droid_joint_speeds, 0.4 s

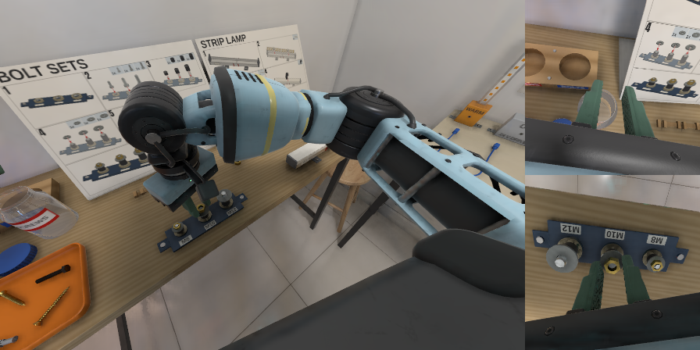R joints 124 9 -81 96 -90 98 -131, 464 31 853, 0 1 -100, -62 78 0, 24. L joints 119 68 -64 127 -124 87 64, 559 338 975, 74 13 -66, 17 -99 0, 25. Torso joints 281. Base. Head -20 48. Camera 226 -27 1180, 63 -23 -74, -34 -94 0

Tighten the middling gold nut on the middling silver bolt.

[0.00, 0.00, 0.00, 0.00, 0.00, 0.00, 0.09, 0.89, 0.00, 0.00, 0.00, 0.00, 0.00, 0.00, 0.00, 0.77, 0.000, 0.000, 0.000, 0.000, 0.00, 0.00]
